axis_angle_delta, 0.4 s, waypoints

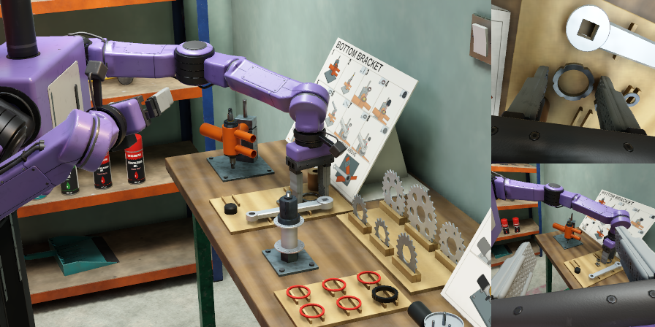R 363 -306 1215, 16 99 -7, 95 -13 29, 94. L 635 66 881, 0 0 -100, -83 -55 0, 57. Camera 697 -1582 1645, -11 92 -38, 99 11 -4

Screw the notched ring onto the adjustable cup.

right position: 0.0 0.0 0.0
left position: 0.0 0.0 0.0; gripper: 0.9
